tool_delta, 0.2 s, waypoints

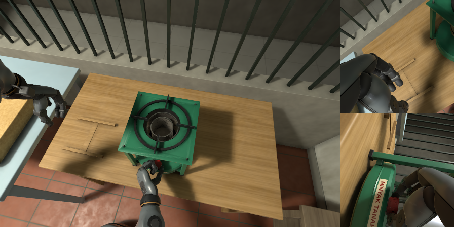R -45 714 165, 49 47 74, -76 -18 62, 14, tips 16 26 123, 25 69 125, 6 44 70, -13 41 62. L -356 492 260, -2 90 -43, -17 -42 -89, 29, tips 17 -24 124, 26 -69 125, 6 -69 125, -13 -40 66. Base. Camera 1520, 1 87 49, 100 -1 0

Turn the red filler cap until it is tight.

R501499498534493518487t503512497i499481494m500500497r500500497 L501500500500500500501t500500501i500500500m500500500r500500500
